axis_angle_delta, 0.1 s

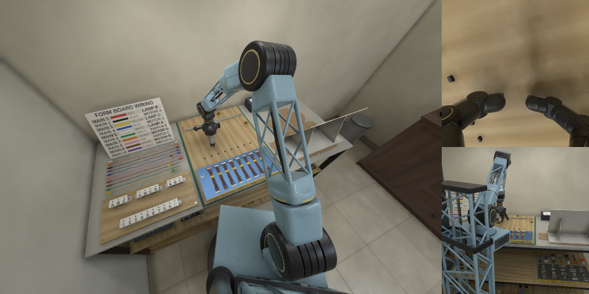R 636 344 26, -8 -9 -99, 97 24 -10, 27, tips 0 -26 158, 30 125 157, 0 24 160, -30 123 158. Base. Head 7 54. Camera 13 212 827, 59 7 -81, 12 -99 0

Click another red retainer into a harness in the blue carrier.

position: 0.0 0.0 0.7; rotation: -0.69 0.67 -0.30 0.1; gripper: 2.8; thumb: 0.0 -0.1 0.1; index: 0.0 0.0 0.0; middle: 0.0 0.0 0.0; ring: 0.0 0.2 -0.1
base: 0.0 0.0 0.0
